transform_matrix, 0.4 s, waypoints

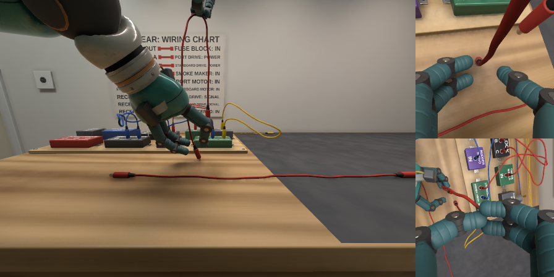R 515 18 301, 37 20 -91, 93 -12 35, 0, tips 0 -7 129, 12 3 130, -12 3 131. L 472 31 50, 55 -39 -74, -31 -92 25, 26, tips 0 22 145, 12 -21 146, -12 -21 146. Base. Head 0 13. Camera 190 0 124, 98 0 -22, 0 -100 0
right matrix: 0.039 0.928 0.371 0.515 0.973 -0.119 0.197 0.018 0.227 0.353 -0.908 0.301; gripper: 0.000; thumb: 0.000 -0.007 0.129; index: 0.012 0.003 0.130; middle: -0.012 0.003 0.131
left matrix: 0.774 -0.306 0.554 0.472 -0.087 -0.918 -0.386 0.031 0.627 0.251 -0.738 0.050; gripper: 0.026; thumb: 0.000 0.022 0.145; index: 0.012 -0.021 0.146; middle: -0.012 -0.021 0.146
base: 0.000 0.000 0.000
head: 0.000 0.219

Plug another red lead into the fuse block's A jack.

right matrix: 0.041 0.931 0.363 0.515 0.973 -0.120 0.197 0.018 0.226 0.345 -0.911 0.301; thumb: 0.000 -0.004 0.127; index: 0.012 0.001 0.129; middle: -0.012 -0.001 0.128
left matrix: 0.777 -0.312 0.547 0.472 -0.096 -0.917 -0.386 0.031 0.622 0.247 -0.743 0.051
head: -0.006 0.217
